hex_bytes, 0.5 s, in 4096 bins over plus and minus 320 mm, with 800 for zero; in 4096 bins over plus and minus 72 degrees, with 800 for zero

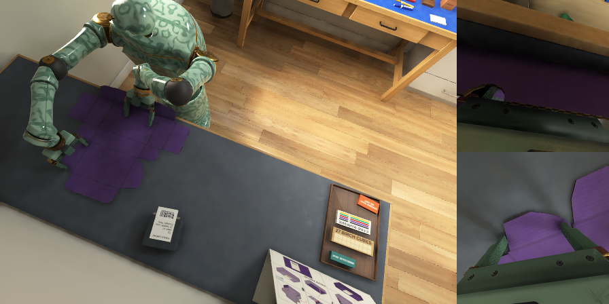R -550 963 362, 3 100 2, 47 -4 88, 110. L -317 961 553, -22 79 -57, 93 0 -36, 109. Base. Camera 1780, 10 92 38, 99 -10 0

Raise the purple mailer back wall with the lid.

80785D6D7800800800000800800800800800800000800800800
